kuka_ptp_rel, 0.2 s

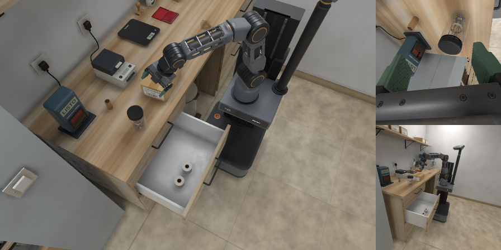R joints 37 7 90 -14 56 -23, 434 -331 1132, 24 -44 -87, 20 89 -40, 94. Torso joints 430. Camera 962 102 1964, -44 -23 -87, -46 89 0

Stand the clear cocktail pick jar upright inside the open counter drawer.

PTP_REL {A1 0.33, A2 3.29, A3 -0.84, A4 4.70, A5 -3.52, A6 8.30}
